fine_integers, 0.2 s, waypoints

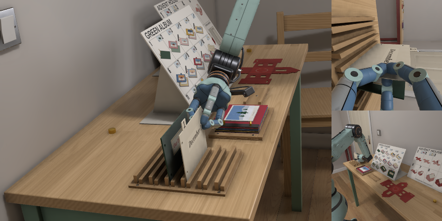R 420 513 89, -2 97 -25, 57 21 80, 0, tips 0 -7 146, 6 2 146, -7 5 147. Base. Camera 107 1459 503, 36 -86 -35, -93 -35 -11
41953,51303,8856,-6380,-21243,-16410,0,0,-664,14584,569,226,14577,-715,463,14651,0,0,0

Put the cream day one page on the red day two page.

42113,49747,11133,-6387,-21288,-16326,2148,0,1306,13341,-1824,-1068,12586,1887,-1133,12552,-8,-2,2
